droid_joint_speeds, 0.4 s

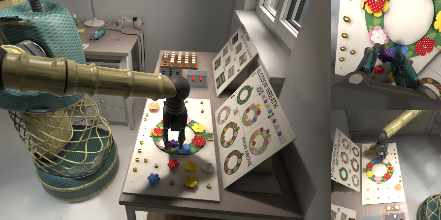R joints 128 48 42 100 -68 -70 -67, 754 -340 75, -1 -1 -100, 96 26 -1, 40. Torso joints 445. Camera 856 -939 694, -17 77 -61, 98 22 0

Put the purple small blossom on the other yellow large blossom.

[-0.18, -0.40, 0.14, -0.26, 0.16, 0.05, 0.24, 0.66, -0.002]
